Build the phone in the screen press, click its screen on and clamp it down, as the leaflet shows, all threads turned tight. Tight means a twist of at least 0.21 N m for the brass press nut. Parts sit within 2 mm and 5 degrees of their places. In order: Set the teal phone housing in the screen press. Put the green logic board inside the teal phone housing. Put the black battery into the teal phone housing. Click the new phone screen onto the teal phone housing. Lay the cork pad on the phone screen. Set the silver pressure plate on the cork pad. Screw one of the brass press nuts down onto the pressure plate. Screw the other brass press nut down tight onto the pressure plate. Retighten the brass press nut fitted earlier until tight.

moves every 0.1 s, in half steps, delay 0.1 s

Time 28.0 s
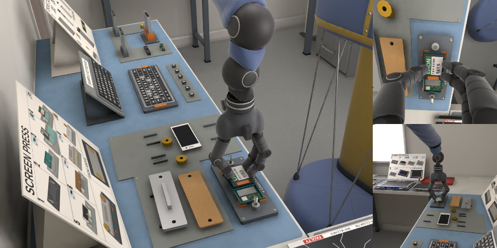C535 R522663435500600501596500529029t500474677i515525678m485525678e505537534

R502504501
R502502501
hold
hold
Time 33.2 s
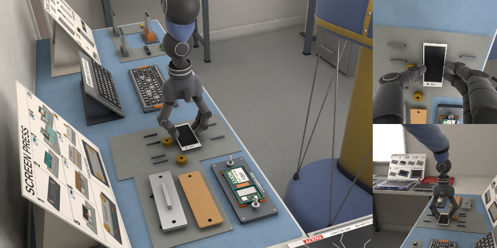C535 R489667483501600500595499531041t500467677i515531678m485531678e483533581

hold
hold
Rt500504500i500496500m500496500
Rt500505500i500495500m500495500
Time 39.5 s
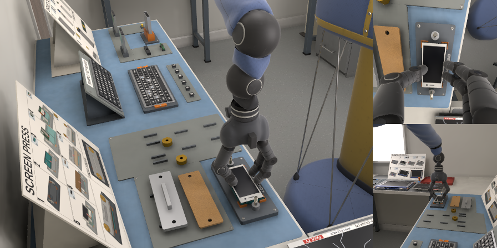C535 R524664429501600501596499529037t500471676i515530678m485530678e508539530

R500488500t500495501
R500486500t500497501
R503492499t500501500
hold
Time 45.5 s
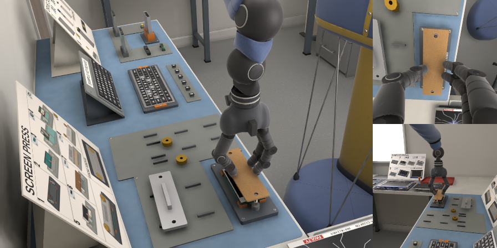C535 R524656430500600500596500529032t500472677i515527678m485527678e508534531

R501502498
R501506498
R503510499
R504518501
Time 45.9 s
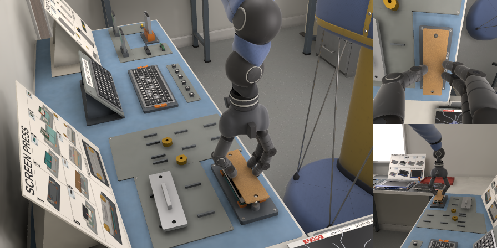C535 R524658429501600501596499529032t500472677i515527678m485527678e508535530

R504526501
R503524499
R503514499
R503504499
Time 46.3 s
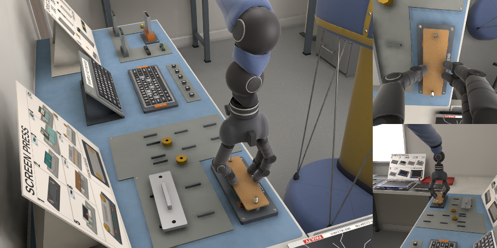C535 R524663429501600501596499529032t500472677i515527678m485527678e508538530

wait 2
Rm500497499
Rt500502499i500499499m500499499
Rt500498500i500502500m500502500
Rt500497500
Rt500496500i500503500m500503500
hold
R502496501
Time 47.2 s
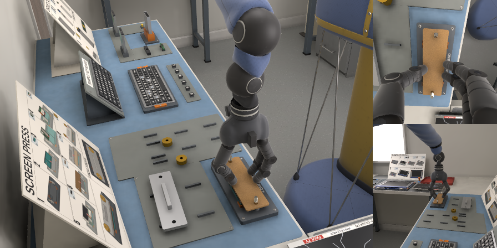C535 R524663429501600501596499529036t500470676i515529678m485529678e508539530

R502488501t500498501
R502486501
Rt500501500m500499500
R503496499
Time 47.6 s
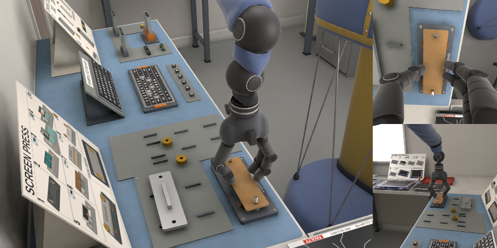C535 R524661429501600501596499529040t500468677i515530678m485530678e508537530

hold
Ri500499500
R500490500t500505500i500495500m500496500
R496476499496500502500
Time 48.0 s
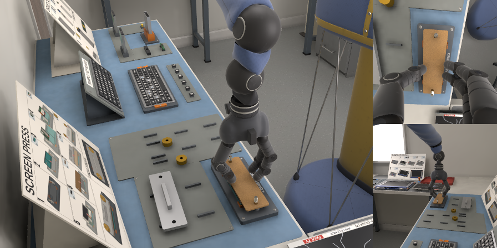C535 R524661429501600501596499529036t500470677i515529678m485528678e508537530

R482462498489502505500t500505500i500495500m500496500
R464456496482502510500t500505500i500495500m500496500e475470541
R445462493477500513500t500505500i500495500m500496500
R426474489473502516500m500496500
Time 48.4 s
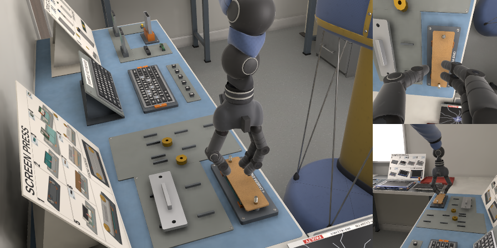C535 R516653428493599488596510528023t500477677i515522678m485523678e503531539

R416490486478502512500t500503499i500498499
R410500484487502508500t500508497i500494498m500494498
R408502480501502503500t500500501i500499500m500499500
R412502478514502493500t500498501e527518451
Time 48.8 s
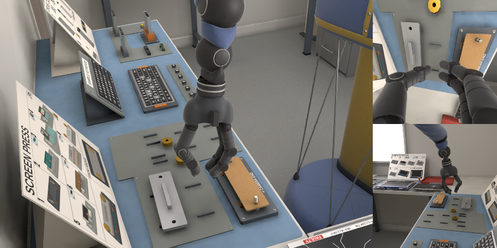C535 R495652424488597480595517525013t500483675i515518677m485519677e499533544

R418506479522502488500i500502501e549522422
R432514484523502487500e562538406
R450520489519502489500e568542404
R469522492514502493500e559540424
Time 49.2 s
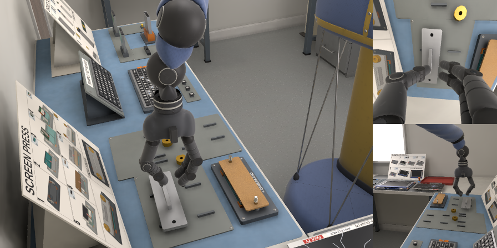C535 R480655421498600496597502525018t500479677i515519678m485520678e510538527

R486516496509502497500e545534446
R497506501
hold
hold
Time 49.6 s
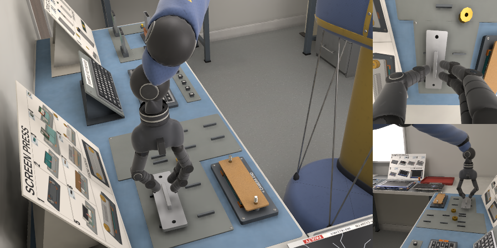C535 R478658421500600500597500525019t500479677i515519678m485520678e515541521

hold
R503512499
R503524499
R502526501
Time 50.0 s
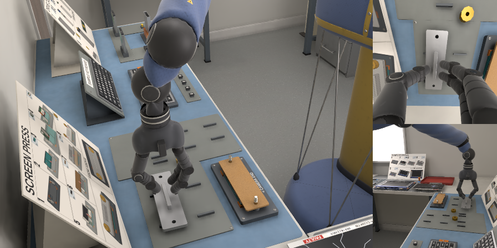C535 R478661420500600500597500525019t500479677i515519678m485520678e516543520

R502518501499498502500
R503514502
R503510502
hold
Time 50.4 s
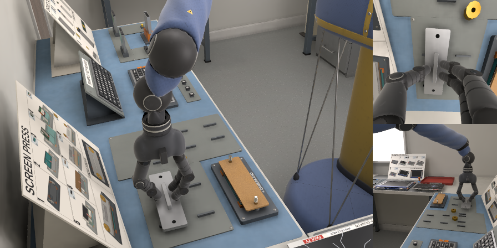C535 R477665421500600500597500526019t500479677i515519678m485520678e515545521

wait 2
Rt500505500i500496500m500496500
hold
Ri500495500m500496500
Rt500505500i500495500m500496500
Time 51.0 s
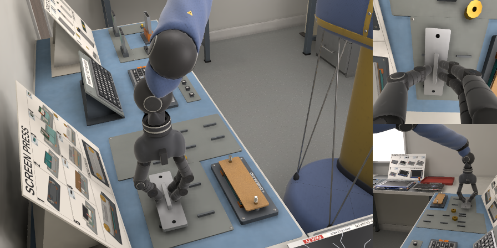C535 R477665421500600500597501526011t500483676i515516678m485517678e515545521

Ri500495500m500496500
Rt500505500i500501500m500496500
Rt500503499i500497499m500498500
Rt500508496i500493497m500495497
Rt500512493i500488495m500490495
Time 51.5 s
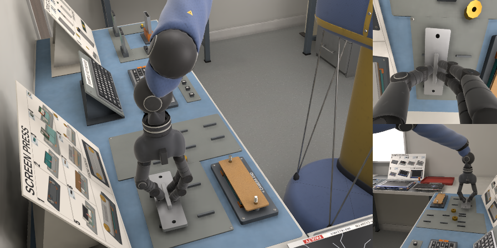C535 R477665421500600500597501526007t500486677i515515678m485515679e515545521

Rt500513493i500488495m500489495
R504490501t500513494
R509474501
R521458504
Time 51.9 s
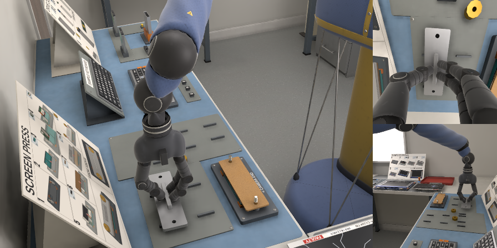C535 R478664420500600500597500526005t500487676i515514678m485514677e515544521

R538446508
R559448512
R578460516501498498500
R589472518
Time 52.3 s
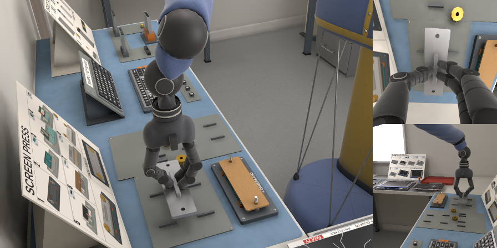C535 R487654422499600499597501526005t500487676i515514678m485514677e511535527

R594480517501498498500
R593484518501498498500
R596488518501498498500e498486506
R590494516501498498500e502490501
